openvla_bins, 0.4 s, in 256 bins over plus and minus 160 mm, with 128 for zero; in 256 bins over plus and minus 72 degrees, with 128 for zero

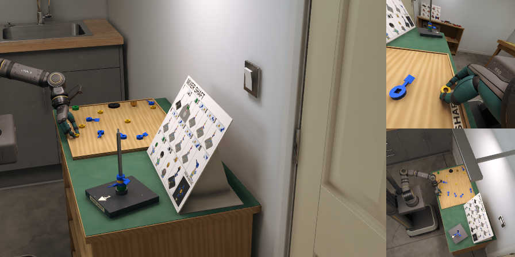R -430 20 1896, 49 84 23, -21 37 -90, 9, tips 14 22 105, 13 51 106, 5 37 61. Base. Camera 760, 0 -93 -38

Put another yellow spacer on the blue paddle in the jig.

136 104 100 128 128 128 0 128 129 128 128 128 128 128 128 126 128 128 128
